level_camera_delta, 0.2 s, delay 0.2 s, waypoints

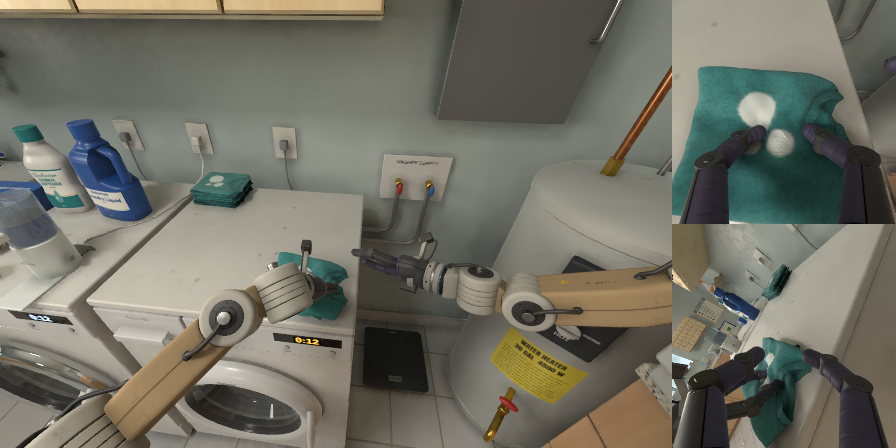R 66 419 447, -79 22 57, 47 81 35, 39, tips 0 -29 146, 0 27 147. L -51 470 412, 9 72 69, 99 0 -12, 38, tips 0 28 146, 0 -27 146. Base. Head -9 36. Camera 491, 0 59 81, 100 -1 0

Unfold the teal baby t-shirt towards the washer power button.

R504499500500501500501t500500499i500500500 L498499499500501500503t500500500i500499500 B500500501 E498500
